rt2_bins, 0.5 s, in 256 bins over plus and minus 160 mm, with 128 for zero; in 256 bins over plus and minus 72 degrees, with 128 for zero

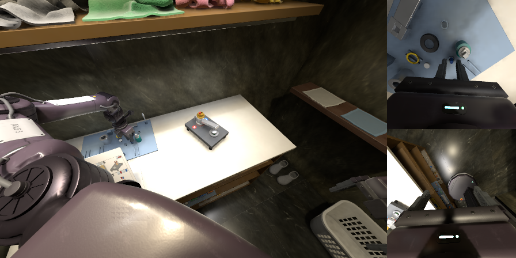R 356 -300 294, 0 0 -100, -87 -50 0, 110. L 338 594 49, -1 0 -100, -1 -100 0, 23. Base. Camera 122 38 687, 56 31 -77, 48 -88 0

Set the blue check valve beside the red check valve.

0 128 128 128 128 128 128 0 128 128 117 128 128 128 203 128 128 128
